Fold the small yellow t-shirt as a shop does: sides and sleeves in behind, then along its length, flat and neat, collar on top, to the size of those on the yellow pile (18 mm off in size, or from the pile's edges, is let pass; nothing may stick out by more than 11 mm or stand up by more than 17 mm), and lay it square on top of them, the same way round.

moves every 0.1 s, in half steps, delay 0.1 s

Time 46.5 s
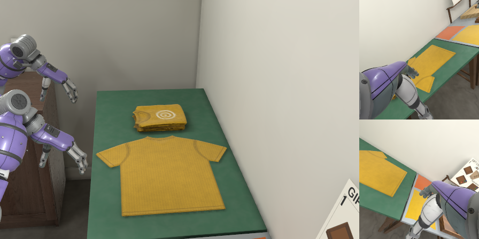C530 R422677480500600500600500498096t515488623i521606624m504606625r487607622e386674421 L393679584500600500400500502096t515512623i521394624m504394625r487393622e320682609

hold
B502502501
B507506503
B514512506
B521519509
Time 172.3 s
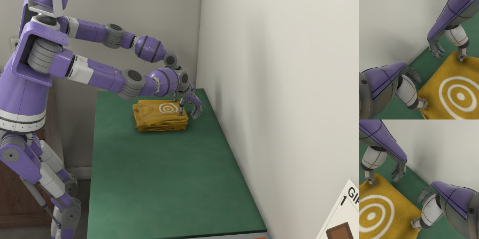C530 R517733660480598502591518537045t515517624i521577625m504577625r487578622e458665592 L512733692480598495403481515046t515484624i521423625m504423625r488422622e428656702

R503478499500500496500 L503478499502498496500
R502470501500500496500 L502470501503498495500
R500468500500500496500e513484484 L500468500e494472524
R500464500500498496500 L502464501500498496500e494468524
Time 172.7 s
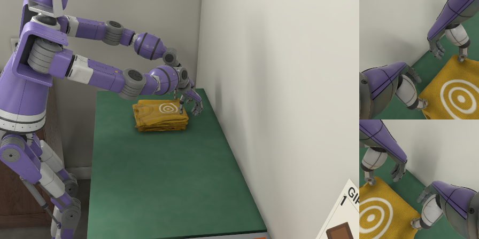C530 R518728660482598501591516537046t515516624i521577625m504577625r487578622e459664590 L512729692483598496402484513046t515484624i521423625m504423625r488422622e427654705

R499464497500498496500 L499464502500498496500
R495462497500498496500 L493462501500498496500
R487462495 L485460503502500496500
R473462491499500497500 L473462504502500496500
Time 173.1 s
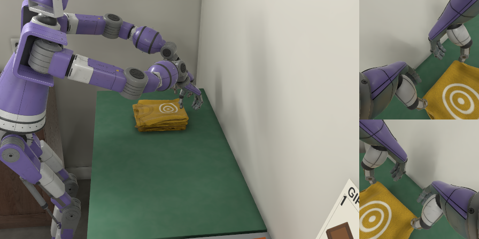C530 R517720659486599501591512539046t515516624i521577625m504577625r487578622e462661586 L512721692486599496402487512046t515484624i521423625m504423625r488422622e426647711

R461462484500500496500 L461462505500498496500
R451464482500498496500 L451462504500498496500
R445466481499498497500 L444464505502498496500
R443468480499500497500 L440468503502500496500
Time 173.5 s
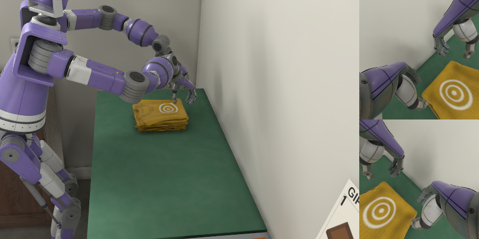C530 R509712656490599501592509539046t515516624i521577625m504577625r487578622e463660577 L503713693490599497401490511046t515484624i521423625m504423625r488422622e418640721

R443472480499500497500e502492461 L440472503501500498500e452472541
R445476481497500496500 L444474500499498497500e452476536
R446478482497498496500 L446476500500498496500e455482531
R446482483499498497500 L445482497
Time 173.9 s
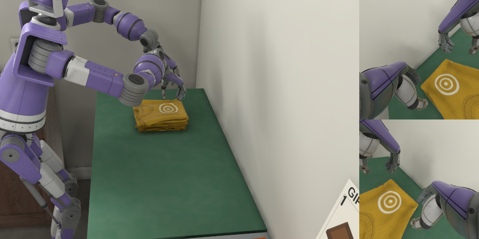C530 R498707653493600501592506539046t515516624i521577625m504577625r487578622e464659568 L492707694493600498401493510046t515484624i521423625m504423625r488422622e408635730

R445482485499498497500 L445482497502498496500
R447484484499500497500 L446484495502498496500
R448484487500500496500 L446484495502498496500
R448488487500500496500 L449486494501500498500
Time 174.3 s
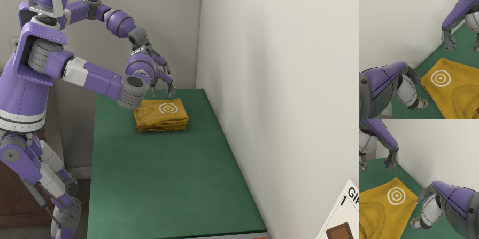C530 R485703649496600501592503539046t515516624i521577625m504577625r487578622e463659563 L479703693497600499400497508046t515484624i521423625m504423625r488422622e398633736

R452490489499498497500 L452490493499500497500
R454492488497498496500 L454494494500498496500
R458494490e499498497 L455496495502498496500
R462498492499500497500e501498498 L461496493
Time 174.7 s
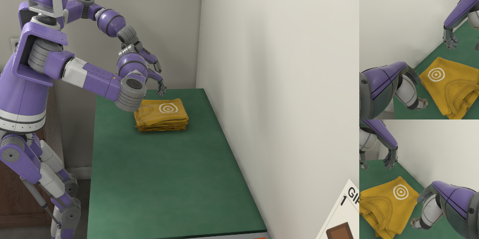C530 R477701647499600500591500540046t515516624i521577625m504577625r487578622e462660561 L470701692499600499400499507046t515484624i521423625m504423625r488422622e389633740

R466498492 L465498493
R478500495 L479500496
L493498501
R500500500
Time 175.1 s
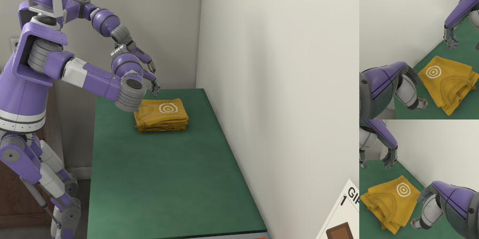C530 R470700645501600500592499540046t515516624i521577625m504577625r487578622e462660561 L464700691500600500400500507046t515484624i521423625m504423625r488422622e384634741

hold
R501500498 L500502500499500497500
R496506495505496496500 L493508501497504492500
R494514490508494488500t500501500m500501500r500499500 L487514503496508487500t500499500r500501500
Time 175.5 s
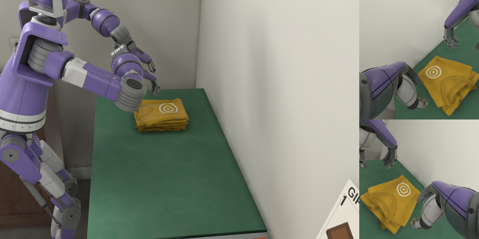C530 R470700645501600500591499541046t515516624i521577625m504577625r487578622e462660561 L464700691501600500400501508046t515484624i521423625m504423625r488422622e384634741

R491522487508494484500i500499500m500500501 L484520505496510482500i500501500m500501500
R492524485509494482500i500501500m500501500 L484524505496508482500i500499500
R492528485510492485500t500505500i500498500m500499500 L482526504496508482500i500501500
R493530483510492485500t500501500i500499500 L484530505496510482500i500499500r500501500
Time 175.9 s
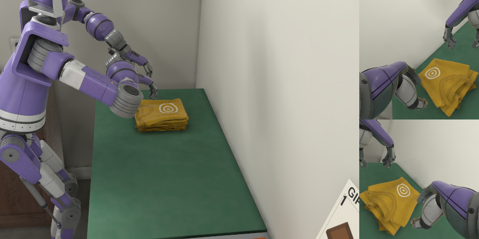C530 R469705642512599507588486544045t515517624i521577625m504578625r487577622e459664555 L461705692513599496402514514045t515483624i521423625m504423625r488423622e376637743

R493532483510492485500t500503500i500498500m500498500 L484532505496510482500t500499500i500502500
R494534486511494483500t500499500i500501500m500501500r500499500 L484534505496508482500m500501500
R495536488511494483500t500499500i500499500m500499500e478518469 L487534504496508482500t500496500
R495538488510492485500t500499500i500500501m500500501 L489538503496510482500t500499500
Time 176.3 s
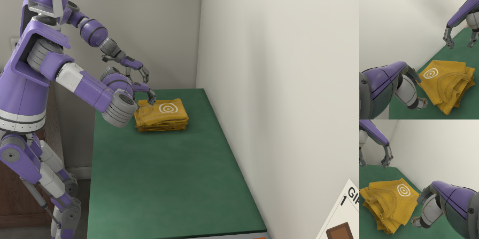C530 R468710640521597514584475547041t515520624i521576625m504576625r487577622e455668547 L458710692524597493405525519044t515483624i521424625m504424625r488424622e368642744

R498536490510492485500i500499500m500499500 L492538503496510482500
R497538492508494484500r500499500 L495538502496508482500r500501500
R497538496508494484500m500499500 L496538500497508480500i500501500
R499536497510492485500 L498536499497510480500i500499500
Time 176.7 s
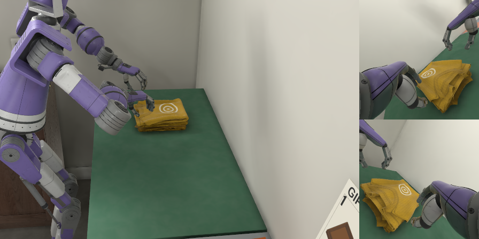C530 R467719638533592523577460550042t515519624i521575625m504576625r487576622e450672541 L457719693537592487411539525042t515481624i521424625m504424625r488424622e364648743

R501534498511492483500t500505500i500497500m500499500 L500534500494510481500i500501500m500501500e481546488
R502532501511494483500t500501500i500499500 L503532499496510482500i500499500r500501500e480552483
R503528504510494485500t500503500i500498500m500498500 L504528497496508482500t500495500i500502500m500501500e479554480
R504524505509494487500t500498500i500501500m500499500 L502526501497506485500t500499500i500501500
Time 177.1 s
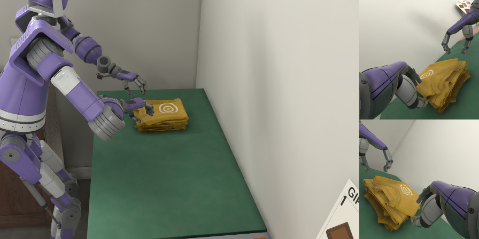C530 R468726638542585531569448550038t515521624i521574625m504575625r487575622e445677539 L457726692548586481419551529042t515481624i521425625m504425625r488425622e360658740

R505524503506494492500 L504524497497506487500
R505520503 L507518495
R504514502501500498500 L506512496
R501506503 L503506499
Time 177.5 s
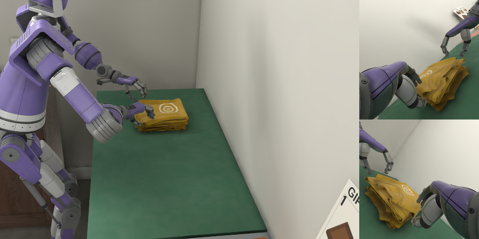C530 R469730639545582536565443550040t515519624i521574625m504574625r487575622e442679538 L459730692553582478424558531040t515480624i521426625m504426625r488425622e359664737

Re506496505
hold
L500500500
hold
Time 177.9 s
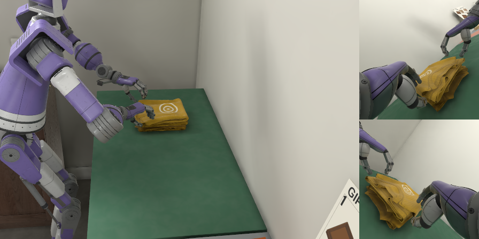C530 R469730639546581536564442550040t515519624i521574625m504574625r487575622e443679539 L459730692553582478424558531040t515480624i521426625m504426625r488425622e359665737

R504504502 L503504499
R509512505 L508512497
R513516509 L513516496
R516514508 L519514494
R518508509 L521508495
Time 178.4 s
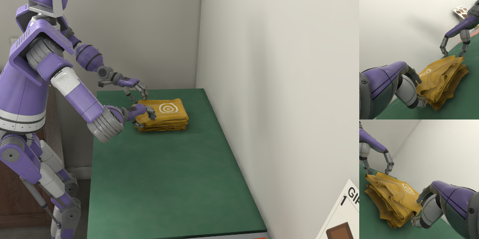C530 R471732640546582536564442550040t515519624i521574625m504574625r487575622e443680541 L460732691553582478424558531040t515480624i521426625m504426625r488425622e361667736

R518504509 L520506497
R518502509 L520502497
R516498508 L518500496
R513494509 L516494495
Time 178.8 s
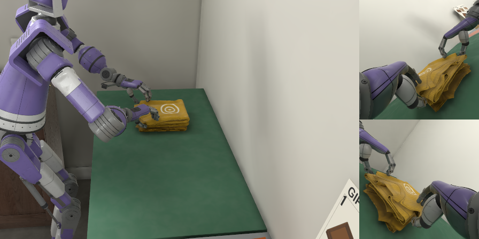C530 R474734642546582535564442550040t515519624i521574625m504574625r487575622e444681543 L464734690553582478424557531040t515481624i521426625m504426625r488425622e364669735

R511490510 L512490495500500500500
R508488511 L511490492
R508488511 L509490491
R506490510 L509488491
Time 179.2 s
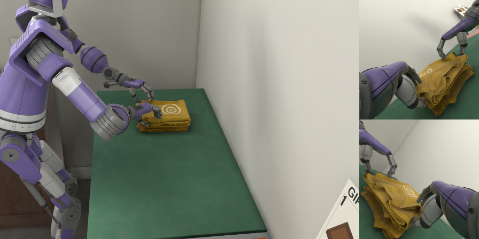C530 R477732644546582536564442550040t515519624i521574625m504574625r487575622e445680544 L467732689553582478424557531041t515481624i521426625m504426625r488425622e365671734

R505490507 L506490492
R502492505 L503492495
L501496498
hold
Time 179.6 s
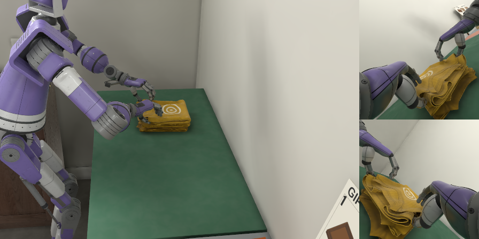C530 R478730646546582535564442550040t515519624i521574625m504574625r487575622e446680545 L468730688553582478424557531040t515481624i521426625m504426625r488425622e364673733

hold
hold
R499504497 L499502502
R499506493 L497506505
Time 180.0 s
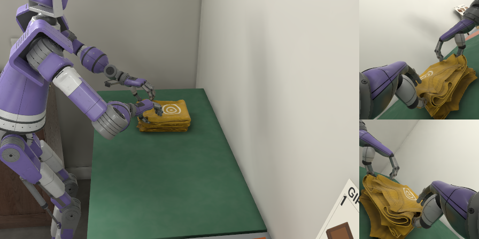C530 R478730646546582536564442550040t515519624i521574625m504574625r487575622e446680545 L468730688553582478424557531040t515481624i521426625m504426625r488425622e364673733

R498508490e502496496 L497508510
R498508490 L495508509
R498508490 L495508509
R498508490 L495508509
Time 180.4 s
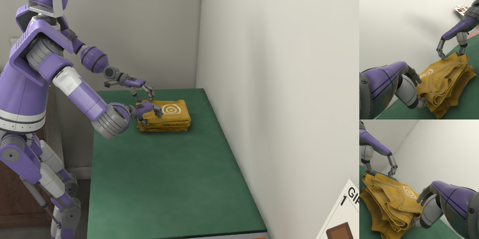C530 R477731644546582536564442550040t515519624i521574625m504574625r487575622e446679544 L468732689553582478424557531040t515481624i521426625m504426625r488425622e365671734

R497506492 L496506507
R499504493 L496504507
R499502493 L497502505
R498502495 L497502505
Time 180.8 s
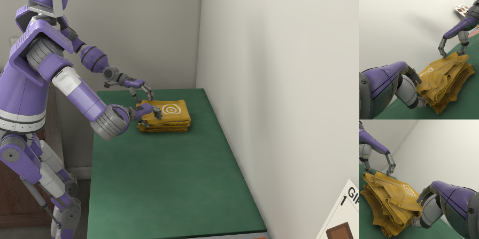C530 R477733642546582535564442550040t515519624i521574625m504574625r487575622e445679543 L467733691553582478424557531040t515480624i521426625m504426625r488425622e365670735

hold
hold
hold
R502498501t500497500i500503500m500503500r500502500 L507498499t500503500i500497500m500497500r500497500
R505496503 L516498499
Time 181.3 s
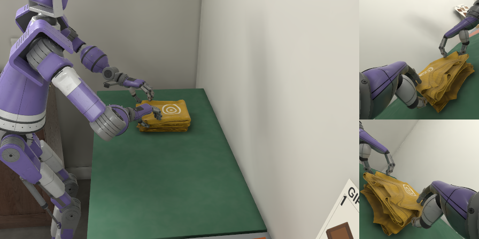C530 R477733642546582536564442550040t515519624i521574625m504574625r487575622e445679542 L467733692553582478424557531040t515480624i521426625m504426625r488425622e365669735

R507494504t500496500i500504500m500505500r500504500 L521498497t500505500i500496500m500496500r500495500
R505496503 L522498496i500497500m500497500r500497500
R504496502 L520498492
R504496502t500501500i500499500m500499500r500499500 L516498495t500499500i500501500m500501500r500501500
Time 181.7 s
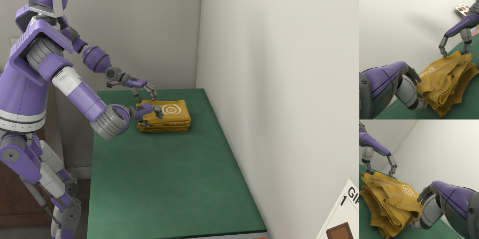C530 R478732642546582535565442550048t515515624i521578625m504579625r487579622e445679543 L470732691553582478424557531048t515485624i521422625m504421625r488421622e368670735

R504496502m500498500 L509500496r500502500
R503496499t500504500i500498500m500497500r500497500 L504498497t501496500i500502500m500503500r500503500
R501496498t500502500i500499500m500499500r500494500 L498496499t501497500m500501500r500504500
R499496497t501507500i500496500m500498500 L496496500t501493500i500503500m500502500r500505500
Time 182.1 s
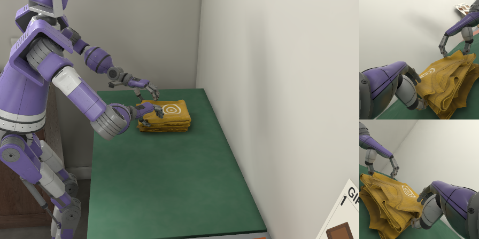C530 R479731643546582535564442550047t515516624i521578625m504578625r487578622e446679543 L473732690553582478424557531047t514485624i521422625m504422625r488422622e369672734

R496496498t500504500i500496500m500495500 L493496501t501488498i500507499m500503499r500505500
Rt500504500i500495500m500495500r500495500 L495494502t501489498i500507499m500504499r500504500
R496498498t500503500i500496500m500495500 L495494502t500499500i500503500m500504500r500504500
R496498498t500503500i500496500m500495500r500495500 L496496500t499501502i500502501m500504501r500505500
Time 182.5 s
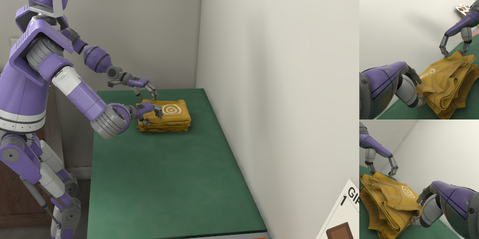C530 R478730642546582535564442550036t515522624i521573625m504573625r487572622e446678542 L471731690553582478424557531031t516473623i521429624m504426625r488428622e368671734

R495498497t500504500i500496500m500495500r500496500 L496498500i500502501m500504501r500505500
R494498499t500504500i500496500m500495500r500495500 L495500502t500498500i500504500m500505500r500505500
Rt500504500i500496500m500495500r500496500 L495500502t500495500i500505500m500506500r500504500
R496500500t500504500i500496500m500495500r500494500 L496500500t500495500i500505500m500505500r500505500
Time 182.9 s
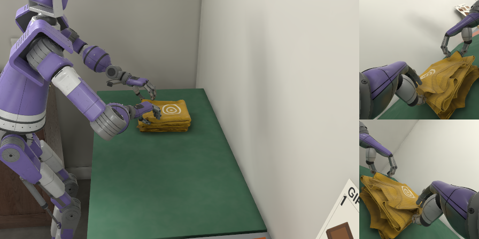C530 R477730642546582535564442550026t515526624i521568625m504567625r487566622e445678542 L470731690553582478424557531028t515474625i521431625m504431625r488434622e367671734

R494500499t500504500i500496500m500495500 L494500499t500496500i500504500m500505500r500505500
R495502497t500504500i500496500m500495500r500494500 L493500501t500496500i500505500m500505500r500505500
R495502497t500504500i500496500m500495500r500494500 L495500502t500495500i500505500m500505500r500505500
R495502497t500504500i500495500m500495500r500494500 L497502501t500495500i500505500m500505500r500505500
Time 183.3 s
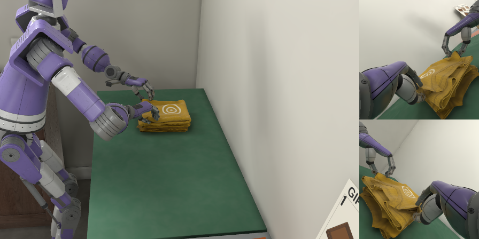C530 R476730641546582535564442550016t515531624i521563625m504561626r487559622e445678541 L469731691553582478424557531016t515469625i521437625m504438625r488440622e366670735

Rt500505500i500495500m500494500r500494500 L497502501t500495500i500505500m500506500r500505500
Rt500505500i500495500m500494500r500494500 Lt500495500i500505500m500506500r500505500
Rt500505500i500495500m500494500r500494500 Lt500495500i500506500m500506500r500505500
Rt500505500i500495500m500494500r500495499 Lt500494500i500506500m500506500r500505500
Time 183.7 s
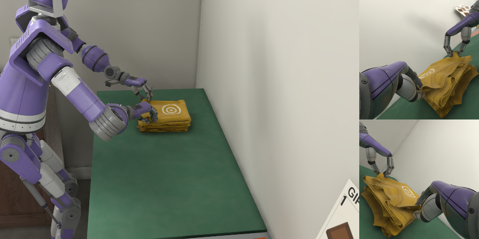C530 R476730641546582535564442550005t515536625i521557625m504554626r487552622e445679541 L469731691553582478424557531004t515463625i521443626m504445626r488446622e366670735

Rt500506500i500494500m500494499 Lt500493500i500507500m500506500r500505500
Rt500507499i500493499 Lt500493499i500508498m500505499
Rt500504499i500492498 Li500505498m500501499
Rt500512497m500495498 Lt502488496i499509497m500503498
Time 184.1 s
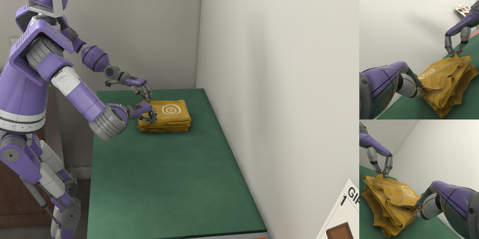C530 R476730641546582535564442550001t515536626i521554627m504550627r487547621e445679541 L469731691553582478424557531000t514461626i522447627m504452626r488452622e366670735

Rt501519494i499491497m501493497 Lt503481493i498512496m501504498
Rt502525491i498488495m501492496 Lt503477492i498514495m501506498
Rt502525491 Lt503477492
Rm501491495 L500498500
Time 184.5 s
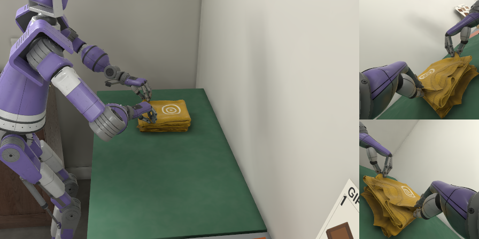C530 R476730641546582535564442550000t515536626i521552626m504550627r487547621e445679541 L469731691553582478424557531000t513460626i521448626m505453625r488453622e366670735

R500496500 L500496500
R498494499 L500494500
R497492501 L497494501
R496492500 L497492501
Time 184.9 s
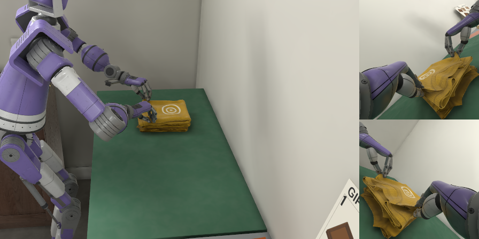C530 R475729641546582536564442550000t515537626i521553626m505550627r487547621e445678541 L469730691553582478424557531000t513460626i521448626m505454625r488453622e365670735

R496492500 L496492500
R496492500 L495492497
R493492501 L494492499
R492494503 L494494499
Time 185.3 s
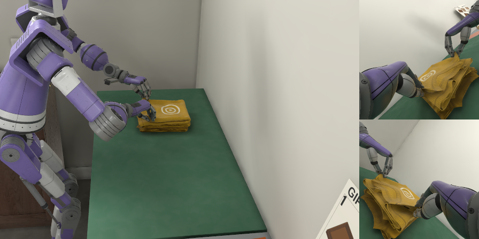C530 R474728641546582536564442550000t515537626i521553626m505550627r487547621e445678540 L468728691553582478424557531000t513460626i521448626m505454625r488453622e364669735

R490496502 L494494499m500504497
R489496503e504498505 L492496498
R487496503 L490496497
R489498503 L489498499
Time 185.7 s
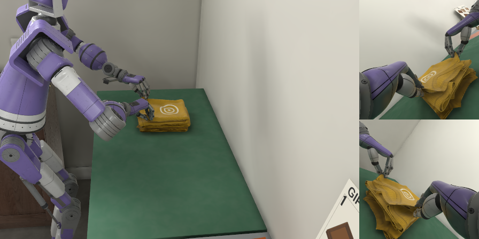C530 R472727642546582535564442550000t515537626i521553626m505550627r487547621e445678541 L466727690553582478424557531000t513460626i521448626m504454625r488453622e362669736

R490502502 L491500500
R492504503 L494502499
R495506502 L495506497
R495506502 L496506498
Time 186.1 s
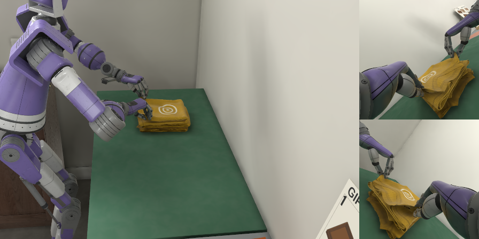C530 R470727642546582536564442550000t515537626i521553626m505550627r487547621e445679541 L464727690553582478424557531000t513460626i521448626m504454625r488453622e361668736

R495506502 L498506499
R497506501 L498506499
hold
hold
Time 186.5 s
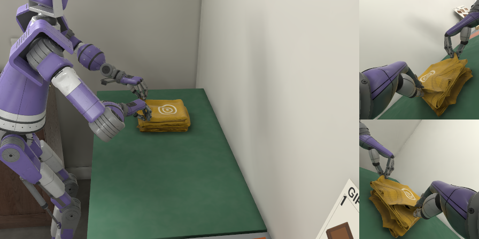C530 R470728643546582535564442550000t515537626i521553626m505550627r487547621e444680542 L464729690553582478424557531000t513460626i521448626m504454625r488453622e361669736

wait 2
R502504501 L502504501
R502510501 L502510501
R500512500 L502514501
R500512500 L502514501
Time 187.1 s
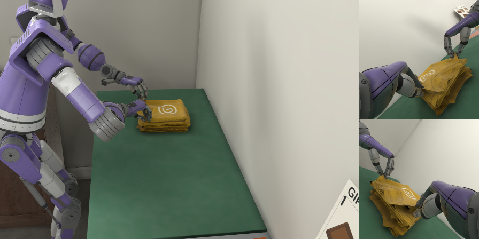C530 R470729643546582535564442550000t515537626i521553626m505550627r487547621e444680542 L464730690553582478424557531000t513460626i521448626m504454625r488453622e361669735

R504508502t501517494i500492497m499496497r500504501 L503510499t503485494i499509497m500500499r500497500
R504506505t500511496i500496498m499499497 L505506498t502491497i500505498m500498500
R506502505t500499498i500505499m500508499r500511501 L506504496t502502499i500495500m500490501r500494499
R504500505t500504499i500499499m501502499r500504500 L506502496t502498499i500498500m500496501r500496500
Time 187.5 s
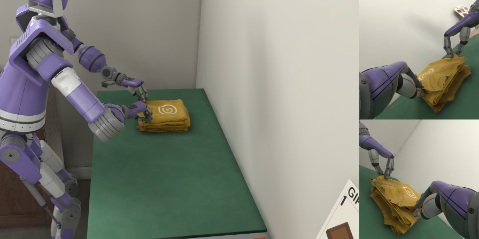C530 R470731643546582535564442550000t515537626i521553626m503551627r487550622e444681543 L465732690553582478424557531000t513461625i521448626m504452625r488451622e363670735

R505496503t500498499i500504499m501506499r500507499 L505500498t503502499i500493499m500492501r500492500
R504496505m500503499r500503499 L505498498t503498499i501495499m500499500r500498500
R504496505t500491499i499510499m500509500r500509500 L505496498t502505499i501490497m500494500r500494500
R503496504t500497500i500504500m500502500r500503500 Lt500502500i500497500m500499500r500498500
